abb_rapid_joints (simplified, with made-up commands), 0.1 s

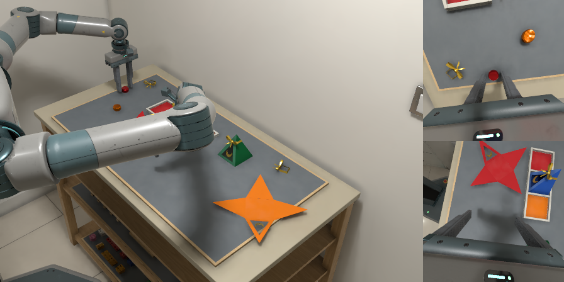R joints 100 17 -114 94 -66 52 -42, 583 48 102, -11 35 -93, 95 30 0, 128. L joints 74 70 -84 86 -95 80 -57, 571 578 35, 0 0 -100, -95 -31 0, 44. Torso joints 687. Base. Camera 148 -1164 1115, 34 71 -61, 91 -42 2
T_ROB_R: MoveAbsJ [100.0,17.2,-113.8,93.9,-66.0,51.5,-42.5], v10, fine, tool0;
T_ROB_R: g_MoveTo 128.0;
T_ROB_L: MoveAbsJ [73.7,70.3,-83.8,85.5,-95.1,80.4,-56.6], v10, fine, tool0;
T_ROB_L: g_MoveTo 44.3;
Set_torso [686.5];
Set_base [0.0,0.0,0.0];

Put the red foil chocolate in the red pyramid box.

T_ROB_L: MoveAbsJ [72.8,70.0,-84.0,85.3,-95.4,79.2,-56.5], v80, fine, tool0;
Set_base [0.0,0.2,0.0];
